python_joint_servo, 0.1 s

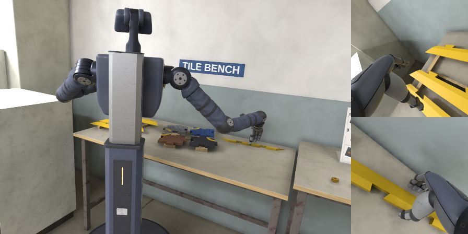R joints -2 45 46 62 55 -65 -31, 372 -727 26, 4 9 -100, 92 -38 1, 61, tips 15 8 125, 21 84 126, 4 84 126, -12 85 122, -28 83 110. L joints 51 41 -56 119 20 -102 83, 552 201 191, 18 0 -98, -86 -48 -15, 96, tips 15 12 123, 21 -106 124, 4 -106 125, -13 -107 122, -28 -104 102. Torso joints 689. Base. Camera -1112 -183 530, 97 -3 -24, -1 -100 6
right.servo_j([-0.037, 0.788, 0.796, 1.079, 0.964, -1.140, -0.549])
right.gripper.move(0.061)
right.move_thumb(0.015, 0.008, 0.125)
right.move_index(0.021, 0.084, 0.126)
right.move_middle(0.004, 0.084, 0.126)
right.move_ring(-0.012, 0.085, 0.122)
right.move_little(-0.028, 0.083, 0.110)
left.servo_j([0.892, 0.708, -0.970, 2.073, 0.343, -1.780, 1.442])
left.gripper.move(0.096)
left.move_thumb(0.015, 0.012, 0.123)
left.move_index(0.021, -0.106, 0.124)
left.move_middle(0.004, -0.106, 0.125)
left.move_ring(-0.013, -0.107, 0.122)
left.move_little(-0.028, -0.104, 0.102)
torso.move(0.689)
base.move(0.000, 0.000, 0.000)

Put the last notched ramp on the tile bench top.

right.gripper.move(0.071)
right.move_thumb(0.015, 0.003, 0.125)
right.move_index(0.021, 0.089, 0.126)
right.move_middle(0.004, 0.089, 0.126)
right.move_ring(-0.012, 0.090, 0.122)
right.move_little(-0.028, 0.092, 0.108)
